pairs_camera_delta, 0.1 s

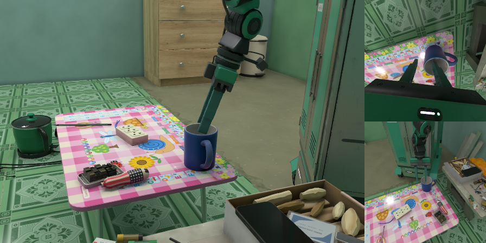R 55 7 872, -33 88 34, -3 35 -94, 50. Camera 700, 3 -94 -35

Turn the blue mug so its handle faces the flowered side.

position x=-2 y=+5 z=+2 rotation rx=+0.0 ry=+0.1 rz=-0.2
